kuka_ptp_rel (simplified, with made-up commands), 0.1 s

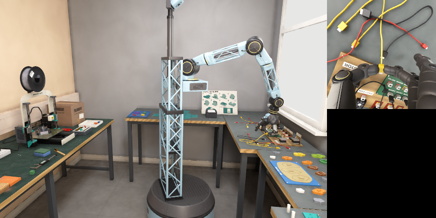R joints 38 67 16 95 -21 28 -108, 647 -248 54, -6 14 -99, -13 98 15, 8, tips 0 -18 157, 30 95 176, 0 14 159, -30 95 176. Torso joints 738. Base. Camera -506 -1774 635, 19 96 -21, 98 -19 0

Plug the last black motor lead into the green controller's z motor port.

PTP_REL {A1 1.43, A2 0.75, A3 0.30, A4 -1.09, A5 2.37, A6 -0.90, A7 2.65}
GRIP(0.0)
